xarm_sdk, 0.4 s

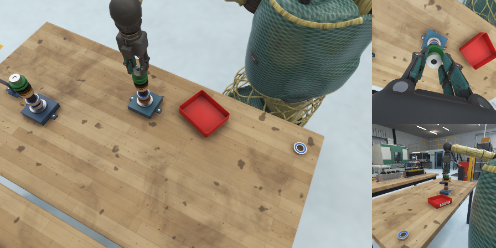R 700 0 235, 0 0 -100, -75 66 0, 34. Camera 805 639 966, -20 -44 -87, -92 39 1
arm.set_servo_cartesian([699.9, 0.4, 235.3, 180.0, 0.1, -131.1])
arm.set_gripper_position(256)

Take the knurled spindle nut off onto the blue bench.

arm.set_servo_cartesian([700.6, 0.2, 244.6, 180.0, 0.1, -133.7])
arm.set_gripper_position(11)
